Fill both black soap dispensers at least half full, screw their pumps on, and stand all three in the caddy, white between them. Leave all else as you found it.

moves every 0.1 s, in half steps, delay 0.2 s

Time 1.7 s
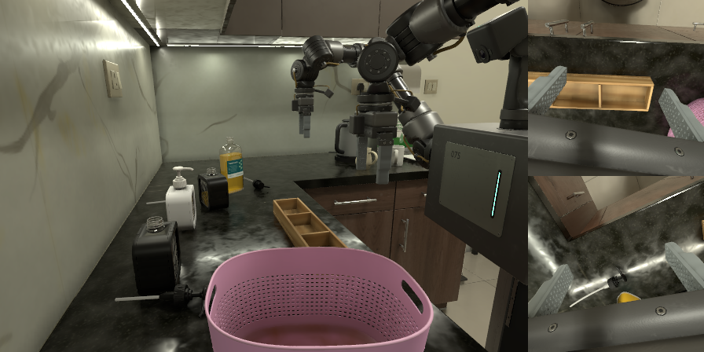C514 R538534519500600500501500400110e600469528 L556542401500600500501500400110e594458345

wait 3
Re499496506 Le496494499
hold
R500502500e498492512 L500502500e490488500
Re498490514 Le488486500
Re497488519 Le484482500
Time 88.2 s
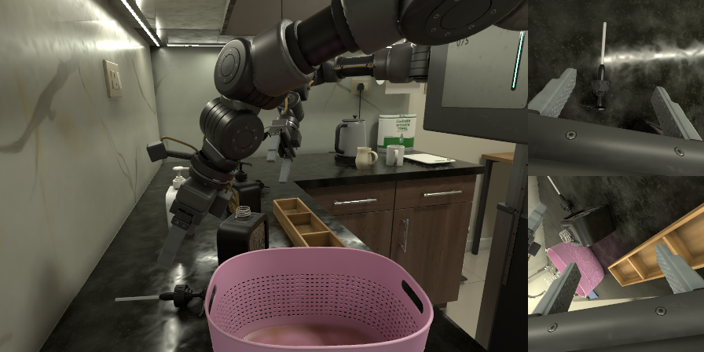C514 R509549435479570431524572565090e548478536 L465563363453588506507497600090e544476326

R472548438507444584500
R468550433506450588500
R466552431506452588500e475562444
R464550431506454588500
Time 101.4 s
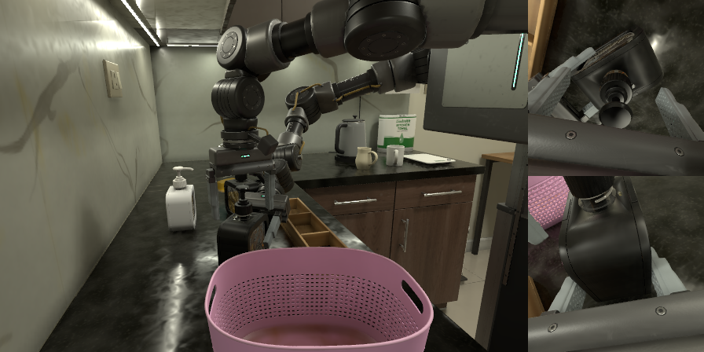C514 R492575394468543415407501536064e534508500 L490557389500600500409500459102e543475361

L502500500500500500460
L502500500500500500460
L500498500500500500460
L500498500500500500460
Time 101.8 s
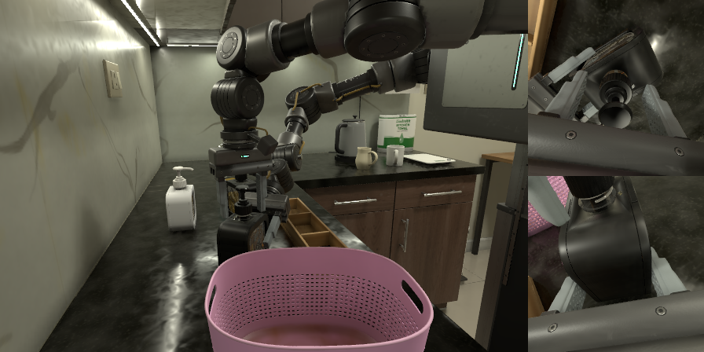C514 R492575394468543415407501536064e534508500 L490557389501600500409500459062e543475361

L500498500500500500460
L502500500500500500490
L502500500500500500490
L502502500500500500490e500492496
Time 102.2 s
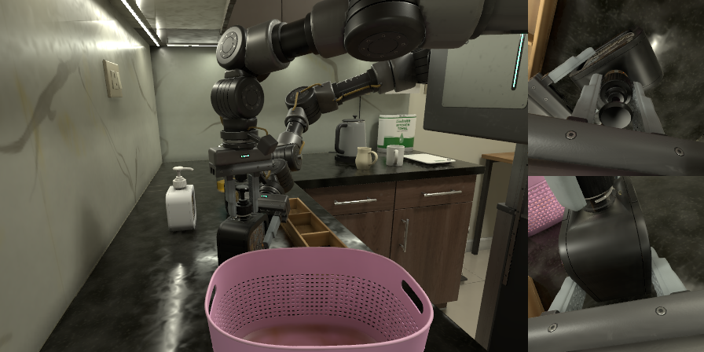C514 R492575394468543415407501536064e534508500 L490557389501600500409501459033e543475361

L502504500500502500500e500492496
L502504500500534500500e502488498
L500504500500578500500
L500504500500606500500
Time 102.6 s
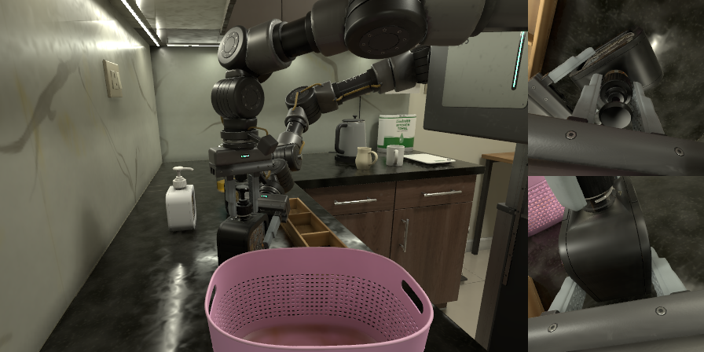C514 R492575394468543415407501536064e534508499 L490557389500600500409500459033e543474361

L500504500500614500500
L500504500500616500500
L500504500500618500500
L500504500500618500500
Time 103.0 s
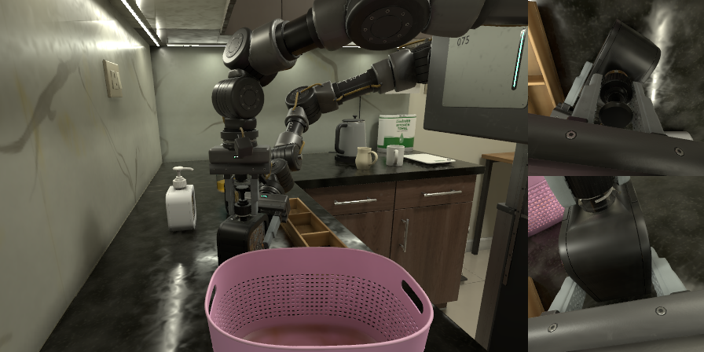C514 R492575394468543415407501536064e534508499 L490557389500600500402501518033e543471361

L500504500500616500500e500494496
L500504500500616500500
L500504500502616498500e498506496
L500502500500616498500e500502502
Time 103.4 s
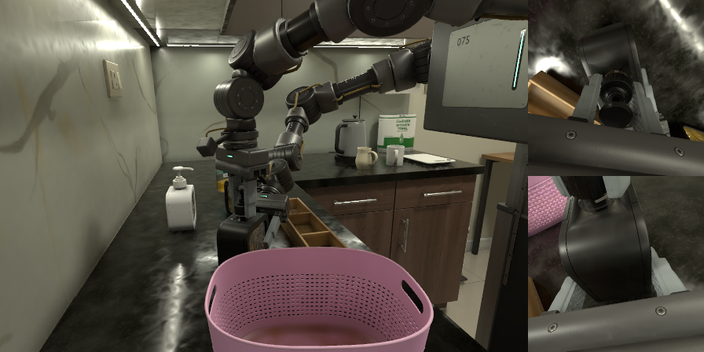C514 R492575394468543415407501536064e534508499 L491557389500600499443501582033e543467361

Re498496496 L500502500500616498500e500506500
L500502500502616498500e500504502
L502502500502616498500e500502500
L502502500502616500500e500502498
